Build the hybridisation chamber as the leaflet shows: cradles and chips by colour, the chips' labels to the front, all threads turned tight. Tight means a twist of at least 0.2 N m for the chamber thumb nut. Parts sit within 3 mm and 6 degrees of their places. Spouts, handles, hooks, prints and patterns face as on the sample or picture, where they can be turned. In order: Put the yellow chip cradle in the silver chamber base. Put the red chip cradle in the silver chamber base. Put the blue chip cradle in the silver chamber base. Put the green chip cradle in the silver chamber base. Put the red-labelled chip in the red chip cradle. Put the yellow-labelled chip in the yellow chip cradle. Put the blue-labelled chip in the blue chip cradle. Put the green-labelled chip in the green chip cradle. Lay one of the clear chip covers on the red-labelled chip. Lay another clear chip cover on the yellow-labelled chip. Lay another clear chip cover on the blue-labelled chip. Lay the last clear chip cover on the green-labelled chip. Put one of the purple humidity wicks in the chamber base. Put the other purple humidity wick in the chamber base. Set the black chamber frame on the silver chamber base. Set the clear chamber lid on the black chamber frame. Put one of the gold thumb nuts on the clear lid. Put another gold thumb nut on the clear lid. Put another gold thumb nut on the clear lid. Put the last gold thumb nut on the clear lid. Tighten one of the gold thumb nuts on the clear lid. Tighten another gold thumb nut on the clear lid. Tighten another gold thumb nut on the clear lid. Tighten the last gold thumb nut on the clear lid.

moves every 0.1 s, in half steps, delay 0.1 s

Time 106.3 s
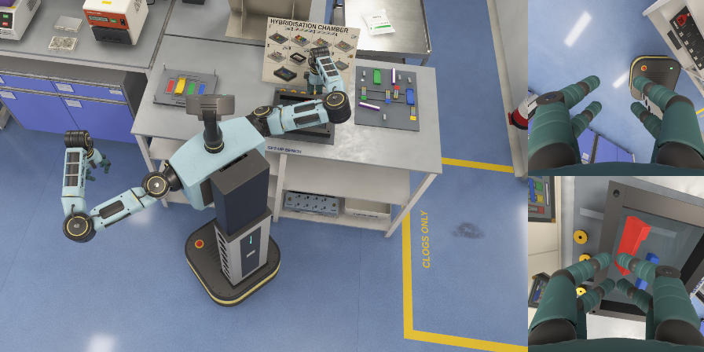C561 R561881571501600500511500401003t519488629i519508628m481508628r481491629e573814496 L346871459500600500580500560038t519527631i519473631m481473631r481527631e356836386

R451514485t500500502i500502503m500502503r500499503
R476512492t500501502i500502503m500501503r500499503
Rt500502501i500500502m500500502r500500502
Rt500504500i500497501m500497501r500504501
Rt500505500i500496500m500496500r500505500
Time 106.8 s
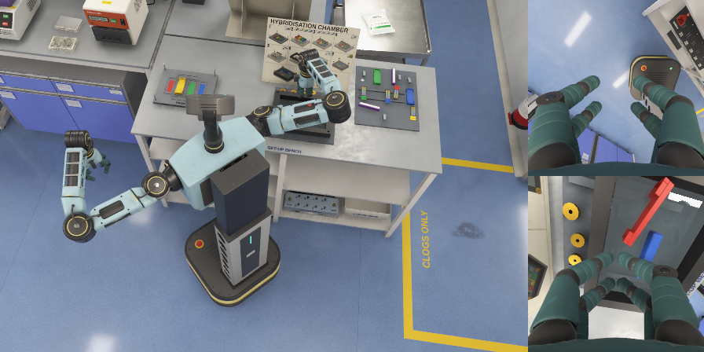C561 R553883569501600500511500401002t519490631i519508631m481508631r481491631e573813496 L346871459500600500580500560038t519527631i519473631m481473631r481527631e356836386

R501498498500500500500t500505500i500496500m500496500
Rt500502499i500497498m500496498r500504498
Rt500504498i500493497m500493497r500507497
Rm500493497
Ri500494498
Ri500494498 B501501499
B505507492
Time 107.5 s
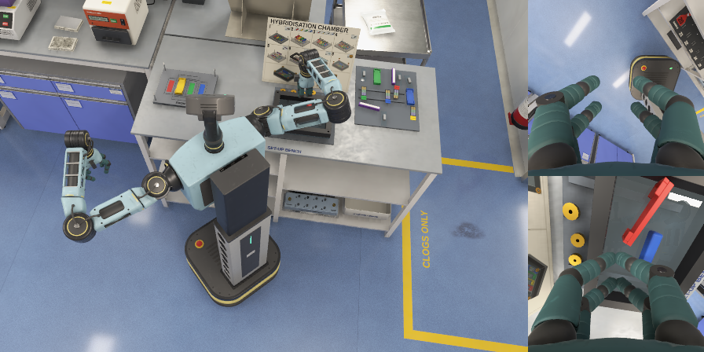C561 R553883569500600500511500401000t519493631i519506631m481506631r481494631e573813496 L346871459500600500580500560038t519527631i519473631m481473631r481527631e356836386

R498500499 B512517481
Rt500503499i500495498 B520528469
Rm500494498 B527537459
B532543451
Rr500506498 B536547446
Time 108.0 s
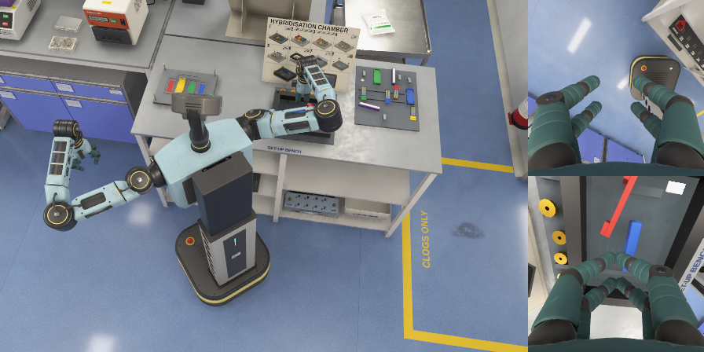C561 R549883559500600500500500400000t519493631i519506631m481506631r481494631e563813487 L332871472500600500586500551038t519527631i519473631m481473631r481527631e338836396

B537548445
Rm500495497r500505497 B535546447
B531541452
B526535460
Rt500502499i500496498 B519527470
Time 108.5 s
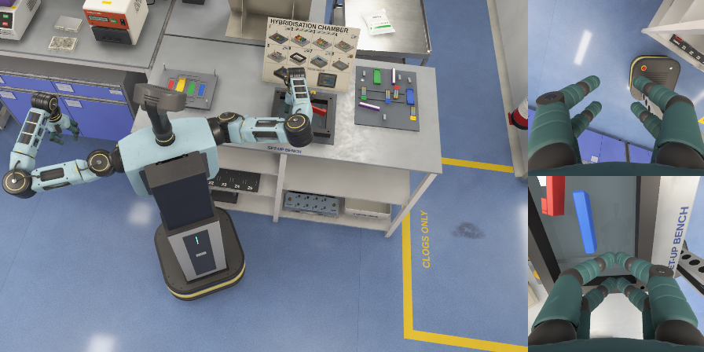C561 R537882544501600500480500402000t519493631i519506631m481506631r481494631e538813470 L308871501500600500594500533038t519527631i519473631m481473631r481527631e299836426

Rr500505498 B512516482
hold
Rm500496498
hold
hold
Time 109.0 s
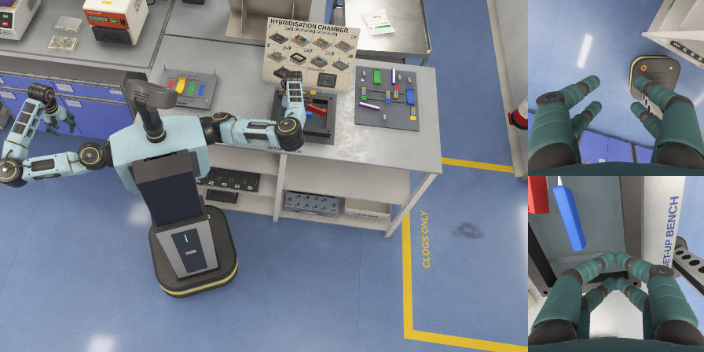C561 R536883541500600500476500403000t519493631i519506631m481506631r481494631e529813466 L304871508500600500596500529038t519527631i519473631m481473631r481527631e288836436

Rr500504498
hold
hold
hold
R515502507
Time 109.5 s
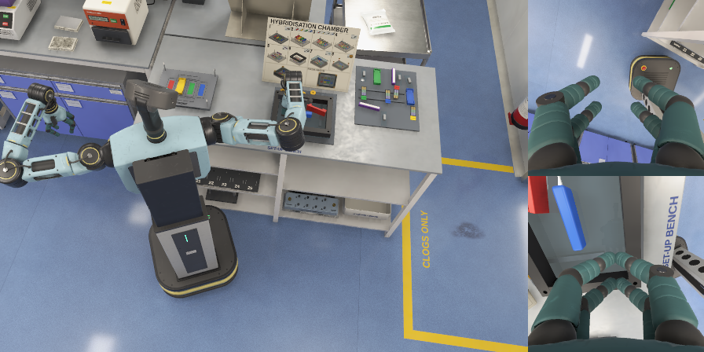C561 R535883541501600500476500403000t519493631i519506631m481507631r481494631e529813466 L304871508500600500596500529038t519527631i519473631m481473631r481527631e288836436

R529504517t500500499i500499499m500498499r500502499
R556508532500506500500t500495500i500505500m500505500r500495500
R577512544500512500500t500490500i500511500m500511500r500489500
R600516553500520500500i500511500m500512500r500488500
R612518558500526500500m500508500r500492500
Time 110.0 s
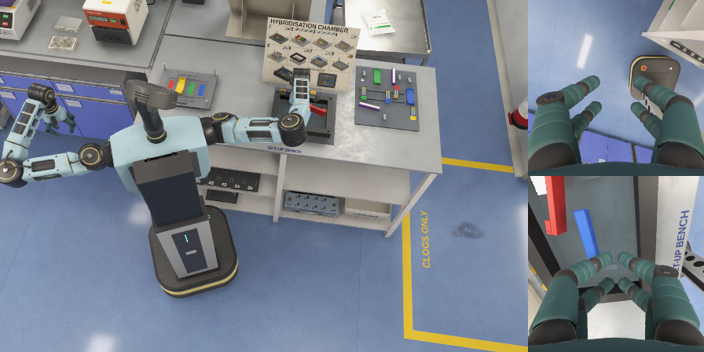C561 R545884546500600499472499404009t519486631i519512631m481513631r481488631e531815471 L304871508500600500596500529038t519527631i519473631m481473631r481527631e288836436

R612518558501528498500e521538581
R603518553501526498500i500501500
R579514542m500499500r500501500
R557508528t500501500
R532504514
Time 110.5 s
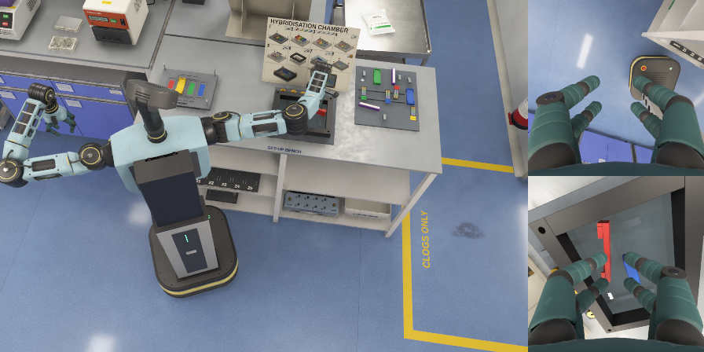C561 R566888558499600499457499410018t519483631i519517631m481518631r481482631e535822488 L304871509500600500596500529038t519527631i519473631m481473631r481527631e288836436

Ri500499500
Rm500499500r500501500
R501498498
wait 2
R497508500
R494516501
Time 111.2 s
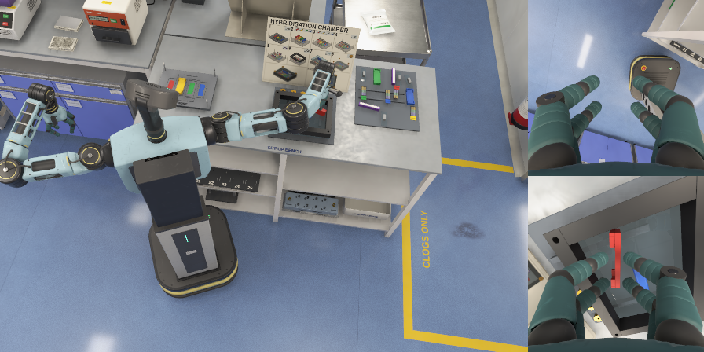C561 R569889559500600500456500410017t519484631i519516631m481516631r481484631e536824492 L304871508500600500596500529038t519527631i519473631m481473631r481527631e288836436

R494526501
R496530499
R497532500
R498528499t500505500i500496500m500496500r500504500
R497516498
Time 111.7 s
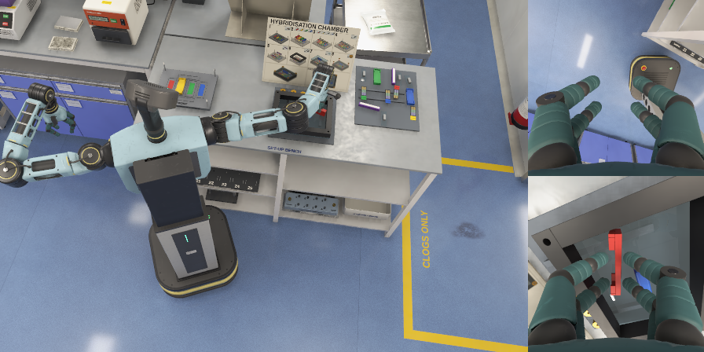C561 R569894560500600500456500410016t519484631i519516631m481516631r481484631e536824492 L304871508500600500596500529038t519527631i519473631m481473631r481527631e288836436

Rt500505500i500496500r500504500
R496500495t500505500i500496500m500496500r500504500
Rt500505500i500496500m500496500r500504500
Rt500501500i500496500r500504500
Rt500501500i500499500m500499500r500501500
